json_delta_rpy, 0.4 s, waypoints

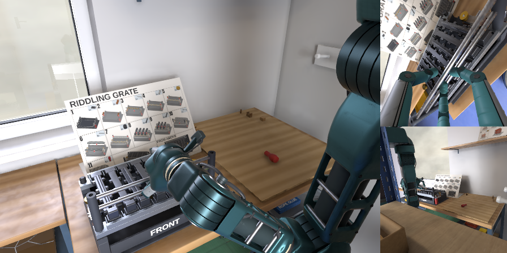R 286 315 174, 70 21 -69, -65 -22 -73, 27, tips 0 -22 152, 19 11 153, -19 11 153. Base. Camera -205 324 562, 87 -15 -46, -18 -98 -1

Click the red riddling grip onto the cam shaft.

{"arm": {"position": {"x": -12.9, "y": -3.6, "z": 13.4}, "rotation": {"roll": 0.0, "pitch": -0.1, "yaw": 0.0}, "thumb": {"thumb_x": 0.0, "thumb_y": -0.7, "thumb_z": -0.2}, "index": {"index_x": -0.3, "index_y": 0.4, "index_z": 0.1}, "middle": {"middle_x": -0.6, "middle_y": 0.3, "middle_z": 0.4}}}
